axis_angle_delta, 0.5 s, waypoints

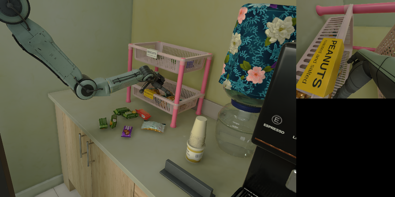R 844 -215 151, 66 -49 -57, 63 77 5, 83, tips 20 -13 147, 19 125 148, 8 52 90, -14 49 79. Base. Camera -292 -818 632, 77 49 -40, 56 -82 8

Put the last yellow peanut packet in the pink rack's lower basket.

position: -6.7 1.4 6.2; rotation: -0.73 -0.68 -0.02 22.6; gripper: 8.4; thumb: -0.1 -0.1 0.0; index: 0.0 0.0 0.0; middle: 0.0 0.0 0.0; ring: 0.0 0.0 0.0
base: 0.0 0.0 0.0
